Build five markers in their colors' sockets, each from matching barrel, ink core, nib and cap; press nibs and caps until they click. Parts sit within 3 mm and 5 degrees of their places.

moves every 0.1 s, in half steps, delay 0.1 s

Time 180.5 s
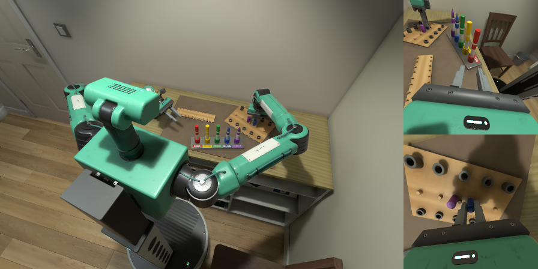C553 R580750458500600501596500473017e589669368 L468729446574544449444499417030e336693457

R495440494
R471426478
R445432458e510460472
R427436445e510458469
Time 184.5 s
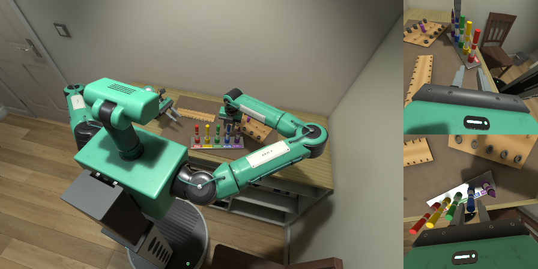C553 R536723427500600501596501474030e593651354 L467729446574544449444499417030e336692457

hold
R499470499
R503444503
R519448518
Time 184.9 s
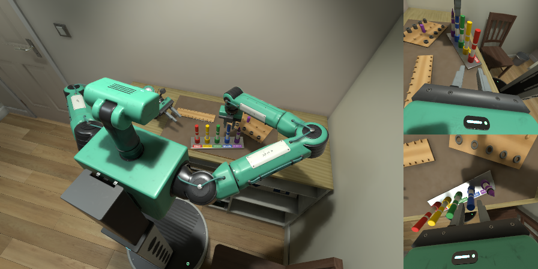C553 R536719427500600501596501474030e593650354 L468729446574544449444499417030e336692457

R535476535
R552514553e493508522
R561546566e491520535
R565562568
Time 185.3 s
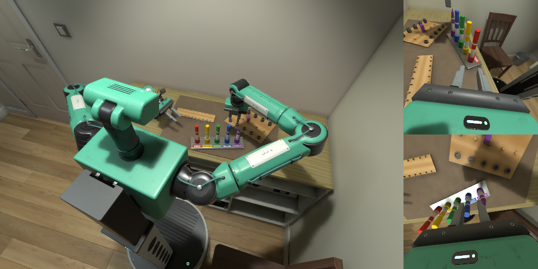C553 R544717436499600501596501474030e592649355 L468729446574544449444499417030e336692457

R566564569
R565562568
R565562568
R566564569
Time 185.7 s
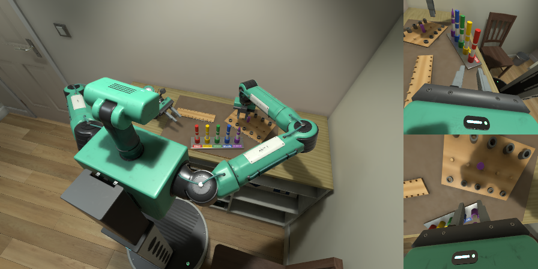C553 R558730451499600500596501474030e591656363 L468729446574544449444499417030e336692457

R565562568e474536557
R552550553e475528547
R537534537e481528536
R518516516
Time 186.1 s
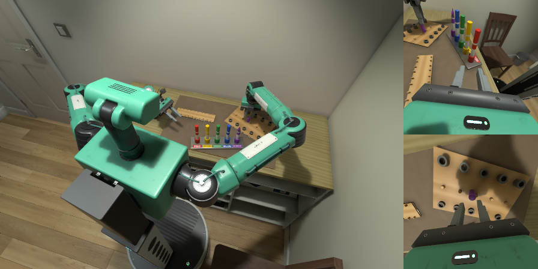C553 R570742464499600500596501474030e586663373 L468729446574544449444498417030e336693457

R506504503
hold
R499498499500500497500
hold
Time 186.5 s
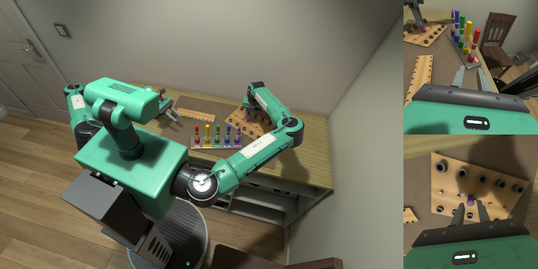C553 R572744465500600501596501474030e586666374 L467729446574544449444499417030e336692457

hold
R500506497
R500516497501502501500
R500524497
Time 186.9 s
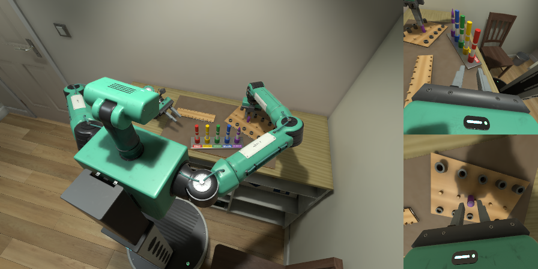C553 R572745465501600501596500473030e585666375 L467729446574544449444499417030e336692457

R500524497
R499520499
R499514499
hold
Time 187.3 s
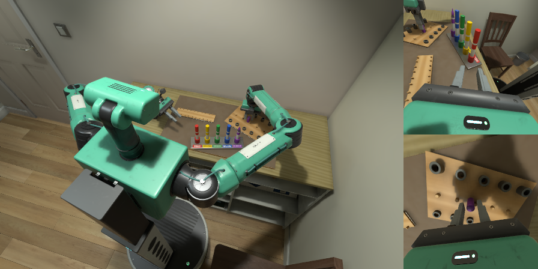C553 R572750465500600501596500473030e585668375 L468729446574544449444499417030e336692457

hold
R500498497500500500470
hold
hold
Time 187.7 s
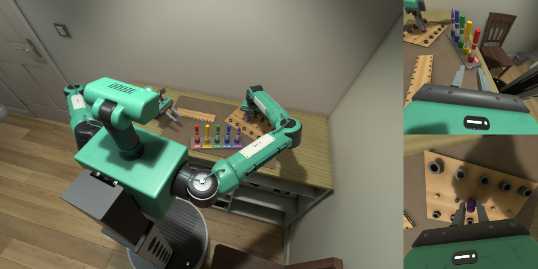C553 R572750465500600501596500473018e585669375 L468729446574544449444499417030e336692457

hold
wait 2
R499474499
R497448494
R488430475
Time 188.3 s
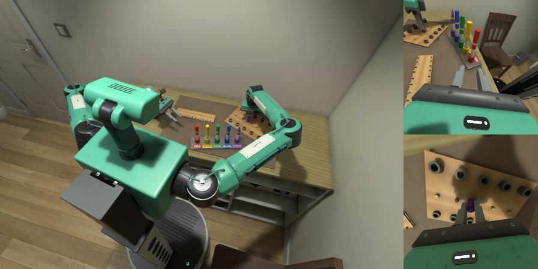C553 R572749465500600501596500473018e585668375 L468729446574544449444499417030e336692457

R475428452
R466430436e520456454
R461436428
R458438422
